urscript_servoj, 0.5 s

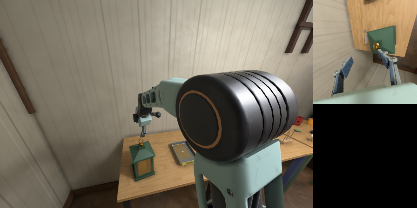R joints -32 12 -10 100 5 36 85, 575 239 390, 48 22 -85, -77 -35 -53, 90. Torso joints 429. Base. Camera 12 135 783, 93 0 -37, 0 -100 0
servoj([-0.5563, 0.2178, -0.1719, 1.7443, 0.0881, 0.6272, 1.4826])
rq_move(88)
set_torso([0.429])
set_base([0.000, 0.000, 0.0000])

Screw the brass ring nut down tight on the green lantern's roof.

servoj([-0.5701, 0.0782, -0.1683, 1.9740, 0.0790, 0.3026, 1.4801])
